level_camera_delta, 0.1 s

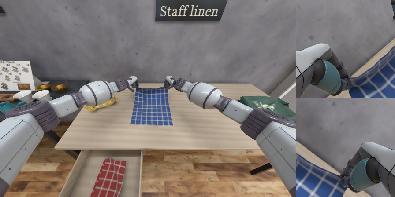R 176 523 809, -10 87 48, -18 -49 85, 0, tips 21 53 153, 31 64 155, 5 55 151. L -112 523 808, 19 85 49, -32 52 -79, 0, tips 19 -49 153, 30 -60 154, 11 -62 154. Base. Head 0 40. Camera 1457, 0 65 76, 100 0 0

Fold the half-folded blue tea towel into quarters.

R500498479500500500501t506538480i497471486m502494497 L499496481500500500501t508460481i497525487m496514493 B500500500 E500500
